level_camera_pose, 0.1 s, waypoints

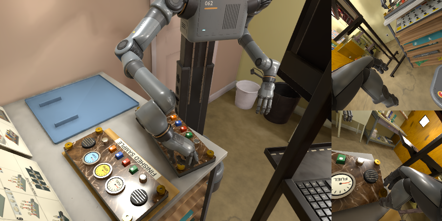R 61 590 496, -2 100 -1, 98 1 -18, 34, tips 16 22 124, 26 72 124, 6 72 125, -13 40 66. L 524 691 969, 0 100 0, 27 0 96, 80, tips 17 2 123, 28 -94 124, 6 -95 125, -17 -96 121. Base. Camera 1533, 1 60 80, 100 -1 0
R515648374498600499598501482034t500500500i500500500m500500500r500500500 L631673492500600500527500596080t500500500i500500500m500500500r500500500 B500500500

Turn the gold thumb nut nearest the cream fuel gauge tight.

R516647374500600499590500545034i500500501 Lm500501500
